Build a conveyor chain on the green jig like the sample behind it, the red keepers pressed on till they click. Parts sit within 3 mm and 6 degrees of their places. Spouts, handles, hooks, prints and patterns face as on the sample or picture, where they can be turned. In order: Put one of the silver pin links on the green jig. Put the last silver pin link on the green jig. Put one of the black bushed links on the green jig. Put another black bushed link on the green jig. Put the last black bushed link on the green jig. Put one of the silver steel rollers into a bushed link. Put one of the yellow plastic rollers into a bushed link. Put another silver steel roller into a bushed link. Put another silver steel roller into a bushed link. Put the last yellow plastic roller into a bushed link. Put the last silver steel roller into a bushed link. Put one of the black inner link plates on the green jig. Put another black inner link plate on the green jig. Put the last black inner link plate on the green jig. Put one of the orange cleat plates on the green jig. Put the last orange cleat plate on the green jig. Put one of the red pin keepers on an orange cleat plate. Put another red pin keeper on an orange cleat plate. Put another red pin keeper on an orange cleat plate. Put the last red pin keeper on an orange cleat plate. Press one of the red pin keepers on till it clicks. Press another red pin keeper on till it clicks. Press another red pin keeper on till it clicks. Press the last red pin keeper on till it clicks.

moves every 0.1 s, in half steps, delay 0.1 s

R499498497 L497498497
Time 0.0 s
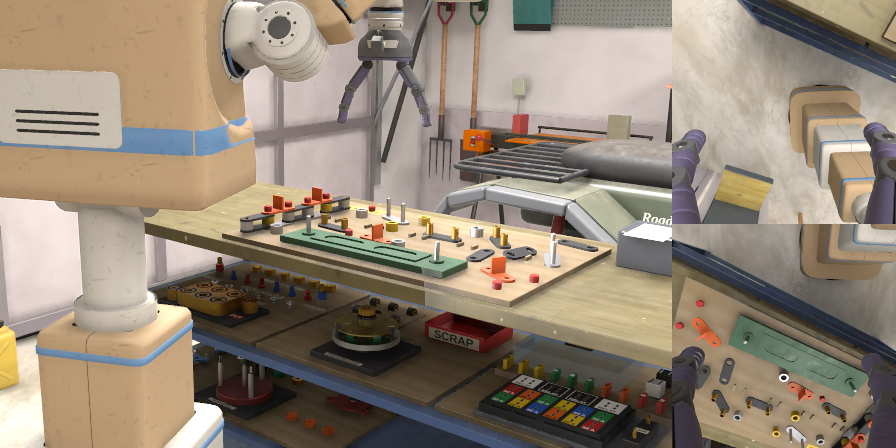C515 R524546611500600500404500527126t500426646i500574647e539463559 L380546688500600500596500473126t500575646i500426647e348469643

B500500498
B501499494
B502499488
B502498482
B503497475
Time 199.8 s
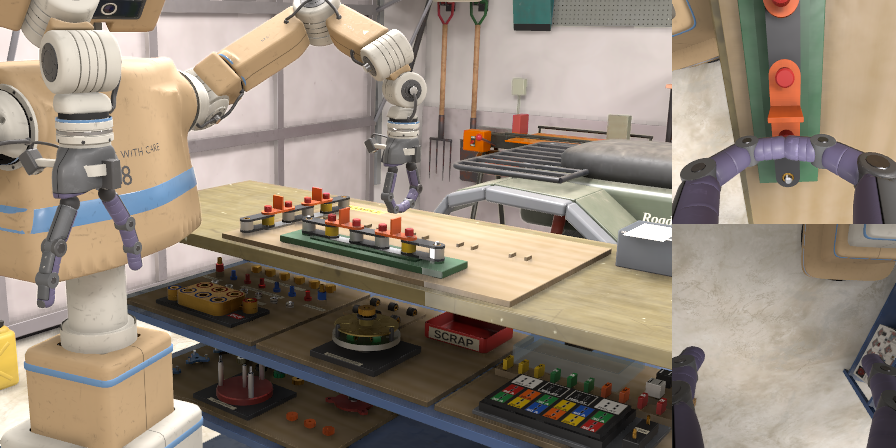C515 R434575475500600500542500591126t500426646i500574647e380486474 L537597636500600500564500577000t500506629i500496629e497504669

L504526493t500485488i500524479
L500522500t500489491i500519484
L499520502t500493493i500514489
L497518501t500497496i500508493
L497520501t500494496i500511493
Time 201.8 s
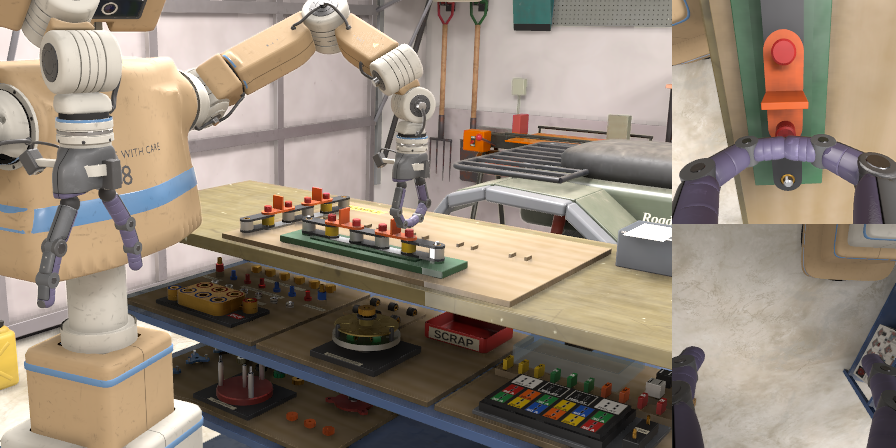C515 R434575475500600500542500591126t500426646i500574647e380486474 L538599636500600500564500577000t500506628i500496629e497505669

L490420556t500529509i500469509e471476533
L487422572t500530508i500465509e463468530
L487424580i500471506
L488428582
L488440582e465472516
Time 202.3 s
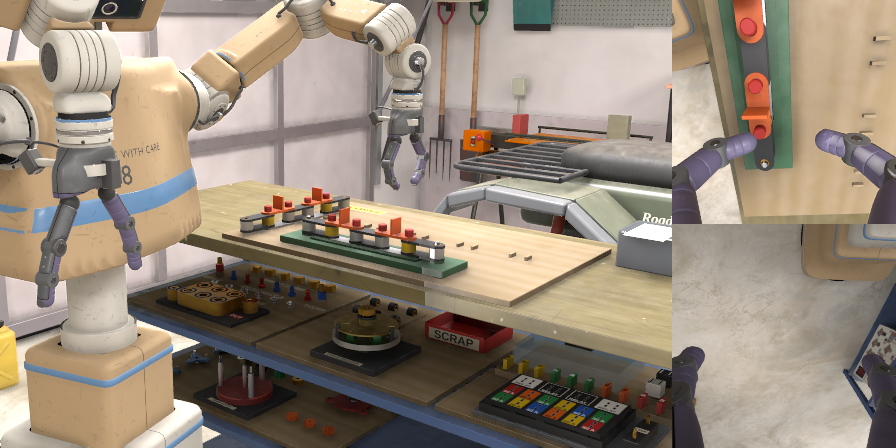C515 R434575475500600500542500591126t500426646i500574647e380486474 L536579653500600499564500577055t500536637i500465638e486497680

L488456576e468472507
L490474558e479480501
L493490535t500501501e490490497
hold
L497498503
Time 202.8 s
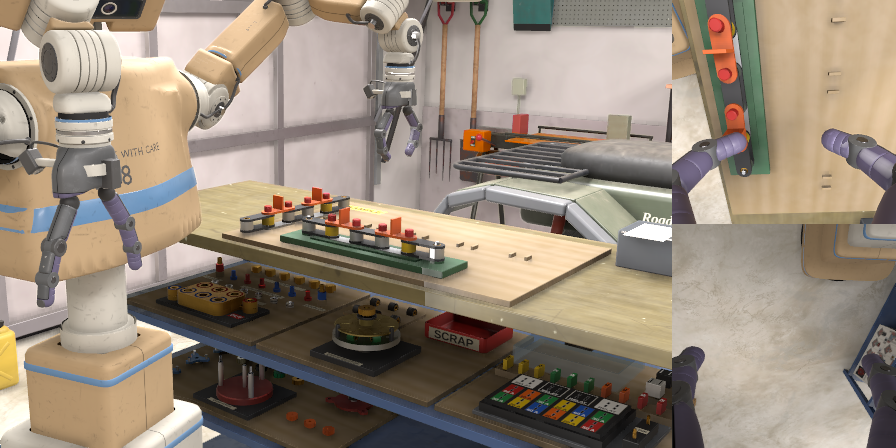C515 R434575475500600500542500591126t500426646i500574647e380487474 L535571668500600499564501577059t500538638i500462638e481493682

L497498501
hold
hold
hold
hold
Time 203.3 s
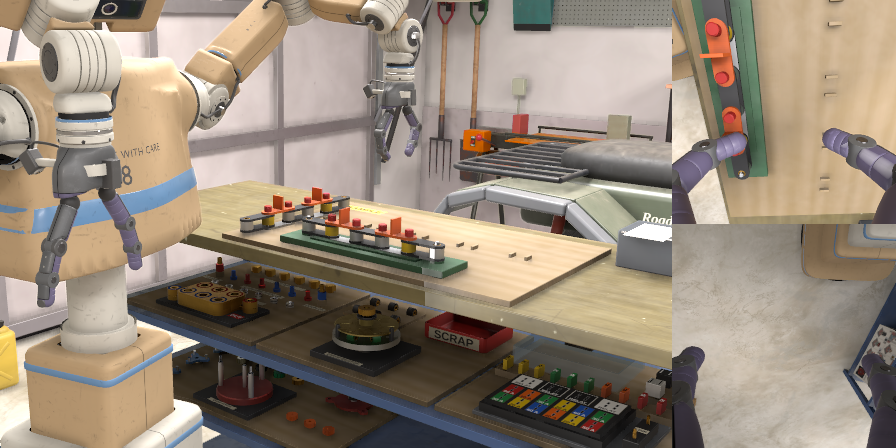C515 R434575475500600500542500591126t500426646i500574647e380487474 L535571669500600500564500577059t500538638i500462638e481493682

hold
hold
hold
hold
hold
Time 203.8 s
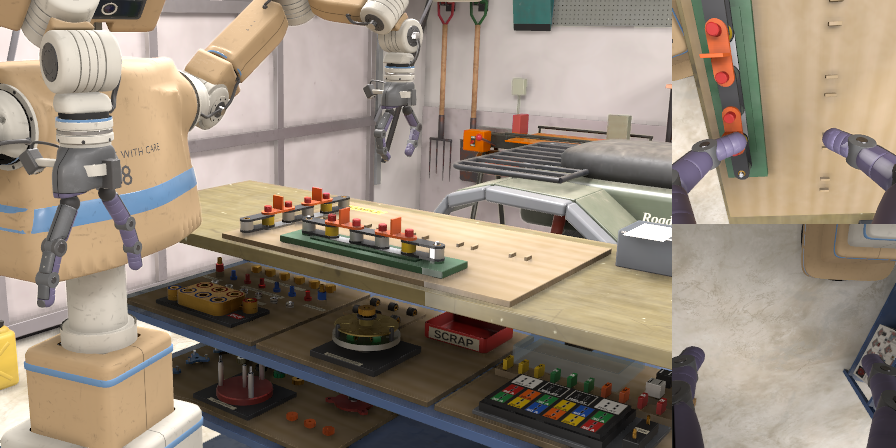C515 R434575475500600500542500591126t500426646i500574647e380487474 L535571668500600500564500577059t500538638i500462638e481493682

done
